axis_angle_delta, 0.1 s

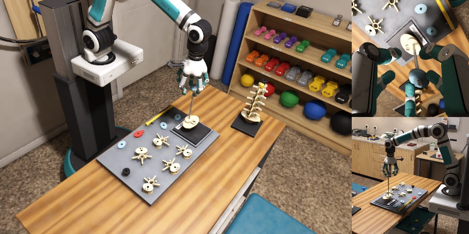R 572 4 285, -2 1 -100, 17 98 1, 57, tips 0 -36 147, 34 -11 147, 22 29 147, -22 30 147, -34 -11 147. Base. Camera 943 -790 921, -35 65 -68, 84 54 8

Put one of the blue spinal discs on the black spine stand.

position: 0.0 0.0 -0.4; rotation: 0.99 -0.14 0.00 1.2; gripper: 4.2; thumb: 0.0 0.0 0.0; index: 0.0 0.0 0.0; middle: -1.1 -0.2 -0.2; ring: 1.2 -0.2 -0.2; little: 0.0 0.0 0.0
base: 0.0 0.0 0.0
